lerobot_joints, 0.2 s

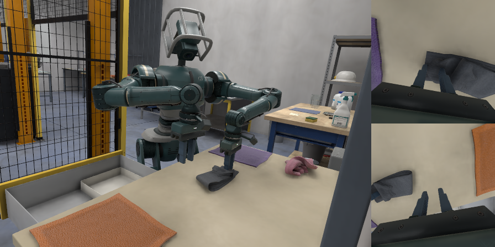R joints 84 41 -78 91 -95 98 -148, 508 -204 281, 1 0 -100, 29 -96 0, 26. L joints 88 23 -103 100 -94 77 -76, 425 51 176, 0 0 -100, 45 -89 0, 30. Torso joints 378. Base. Camera 1120 -565 568, -85 48 -24, 47 88 8
{"right_j1.pos": 83.9, "right_j2.pos": 40.7, "right_j3.pos": -77.6, "right_j4.pos": 90.5, "right_j5.pos": -94.7, "right_j6.pos": 97.9, "right_j7.pos": -147.8, "right_grip.pos": 24, "left_j1.pos": 88.1, "left_j2.pos": 22.7, "left_j3.pos": -103.1, "left_j4.pos": 99.7, "left_j5.pos": -94.1, "left_j6.pos": 76.7, "left_j7.pos": -75.6, "left_grip.pos": 27, "t1.pos": 378.0, "forward.pos": 0.0, "left.pos": 0.0, "turn_left.pos": 0.0}

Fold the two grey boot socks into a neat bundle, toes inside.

{"right_j1.pos": 83.8, "right_j2.pos": 40.7, "right_j3.pos": -77.6, "right_j4.pos": 90.5, "right_j5.pos": -94.7, "right_j6.pos": 97.9, "right_j7.pos": -147.8, "right_grip.pos": 24, "left_j1.pos": 87.9, "left_j2.pos": 22.7, "left_j3.pos": -103.3, "left_j4.pos": 99.6, "left_j5.pos": -94.3, "left_j6.pos": 76.5, "left_j7.pos": -75.6, "left_grip.pos": 27, "t1.pos": 378.0, "forward.pos": 0.0, "left.pos": 0.0, "turn_left.pos": 0.0}
